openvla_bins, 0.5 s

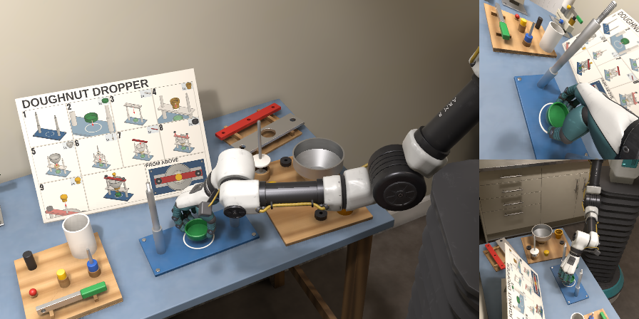R -97 157 1342, 6 78 63, -90 -23 36, 50, tips 15 14 124, 21 78 125, 4 80 125, -12 74 121, -27 74 109. Base. Camera 1000, -5 -77 -63

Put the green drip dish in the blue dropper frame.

128 132 131 129 127 129 92 128 128 128 128 128 128 128 128 128 128 128 128 128 128 128 128 128 128
